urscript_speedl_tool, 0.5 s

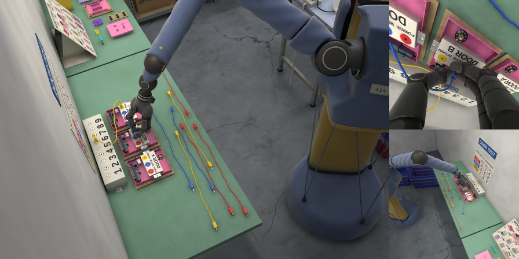R -372 1303 1060, -35 90 -24, 77 14 -63, 0, tips 0 -11 174, 15 0 169, -15 14 178. Base. Camera 1375, -6 78 63, 100 8 0

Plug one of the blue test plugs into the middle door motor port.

speedl(in_tool([0.002, 0.001, 0.010, 0.00, 0.00, 0.00]), a=5)
rq_move(255)
set_thumb([0.000, 0.000, 0.000])
set_index([0.000, 0.000, 0.000])
set_middle([0.000, 0.000, 0.000])
set_base([0.000, 0.000, 0.000])
